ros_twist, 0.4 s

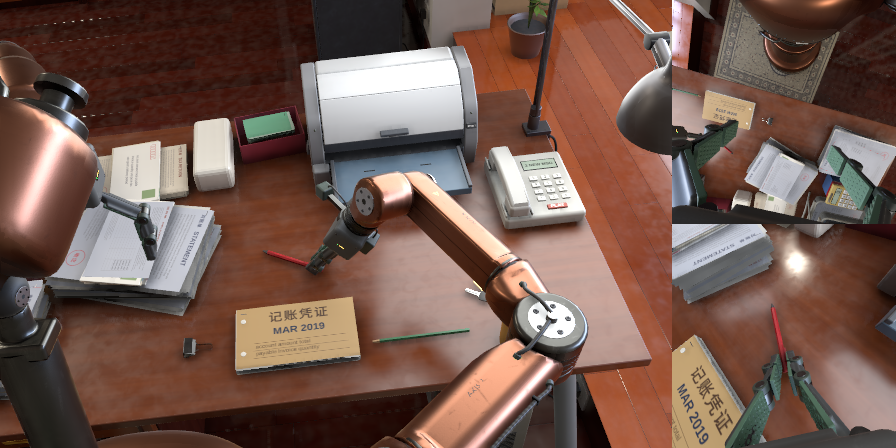R 734 -232 763, 26 46 -85, 87 -49 0, 11. L 494 58 1100, 0 0 -100, 0 100 0, 138. Camera -160 -258 1810, 69 -1 -73, -9 -99 -7

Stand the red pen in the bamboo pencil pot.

right_twist: {linear: {x: -0.021, y: -0.038, z: 0.092}, angular: {x: -0.12, y: 0.07, z: 0.09}}
right_gripper: {position: 0.000}
left_twist: {linear: {x: 0.000, y: 0.000, z: 0.000}, angular: {x: 0.00, y: 0.00, z: 0.00}}
left_gripper: {position: 0.138}
